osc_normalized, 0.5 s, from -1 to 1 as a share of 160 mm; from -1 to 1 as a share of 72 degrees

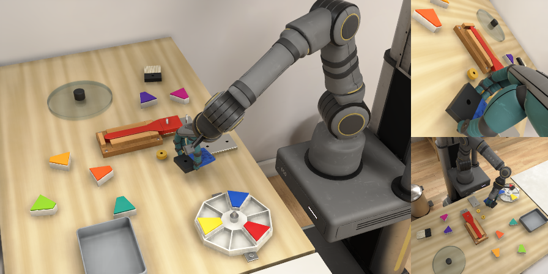R 454 1 58, 0 0 -100, 26 -97 0, 44, tips 13 11 105, 18 67 105, 3 67 106. Base. Camera 733 853 843, -27 -73 -63, -94 35 0

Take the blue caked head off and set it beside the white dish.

[0.004, 0.022, -0.158, -0.001, 0.000, 0.003, 0.28, 0.000, -0.066, 0.016, -0.002, 0.048, 0.011, -0.003, 0.027, 0.010, 0.000, 0.000, 0.000]
